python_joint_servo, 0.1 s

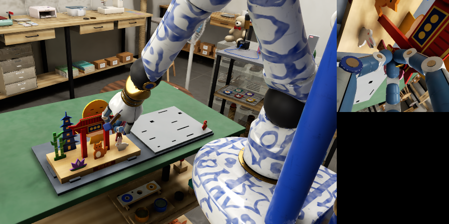R joints -90 30 -51 133 -27 3 75, 429 236 903, 55 1 -83, 83 1 55, 3, tips 0 -10 147, 8 5 147, -8 5 147. Torso joints 525. Base. Camera -202 575 1334, 67 -57 -47, -61 -79 9
arm.servo_j([-1.569, 0.527, -0.882, 2.325, -0.478, 0.050, 1.304])
arm.gripper.move(0.003)
arm.move_thumb(0.000, -0.010, 0.147)
arm.move_index(0.008, 0.005, 0.147)
arm.move_middle(-0.008, 0.005, 0.147)
torso.move(0.525)
base.move(0.000, 0.000, 0.000)

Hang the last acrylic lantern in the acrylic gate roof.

arm.servo_j([-1.596, 0.525, -0.898, 2.336, -0.474, 0.049, 1.309])
arm.gripper.move(0.004)
arm.move_thumb(0.000, -0.011, 0.147)
arm.move_index(0.010, 0.006, 0.147)
arm.move_middle(-0.010, 0.006, 0.147)
